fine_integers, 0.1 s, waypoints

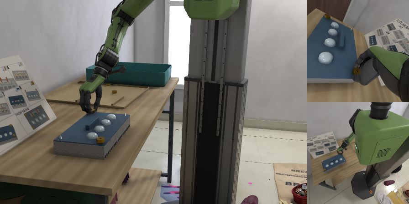R 283 -387 67, 4 -2 -100, 98 -19 4, 17, tips 15 31 123, 25 63 125, 5 63 125, -10 40 59. Base. Camera 1269 363 461, -86 -42 -28, -44 90 2
28277,-38720,6655,23990,19690,301,1737,1481,3056,12350,2453,6275,12478,537,6311,12482,-986,4041,5865,0,0,0

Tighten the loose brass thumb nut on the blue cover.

28401,-38697,6720,24993,18689,201,283,1824,5972,11154,2098,4822,11928,589,4737,11780,-985,4114,5732,2,0,-1
